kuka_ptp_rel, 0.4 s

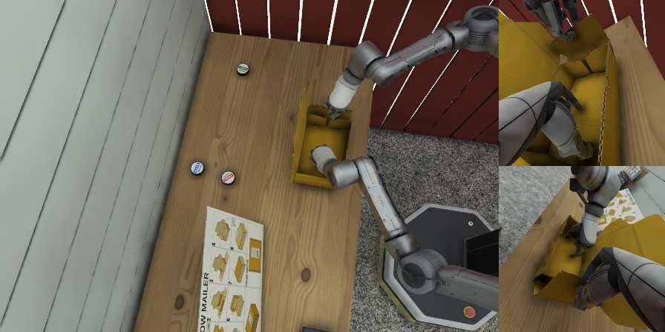R joints 34 61 -39 103 74 -59 -38, 639 -346 128, 19 -20 -96, 34 93 -13, 0, tips 18 42 121, 19 60 122, 7 49 67, -11 47 60. L joints 47 -2 -52 64 34 -54 3, 644 -177 18, 1 0 -100, -55 83 0, 45, tips 12 -8 133, 16 -92 135, 7 -47 80, -11 -44 71. Torso joints 782. Base. Camera 718 327 1388, 13 -31 -94, -98 -18 -7

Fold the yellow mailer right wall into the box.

R: PTP_REL {A1 2.15, A2 -2.36, A3 -2.26, A4 1.71, A5 -4.50, A6 -2.57, A7 5.05}
R: GRIP(0.5)
R: SET_thumb({thumb_x 0.9, thumb_y 2.1, thumb_z -1.2})
R: SET_index({index_x 0.8, index_y -3.2, index_z -1.5})
L: GRIP(30.3)
L: SET_index({index_x -0.9, index_y -0.1, index_z -0.1})
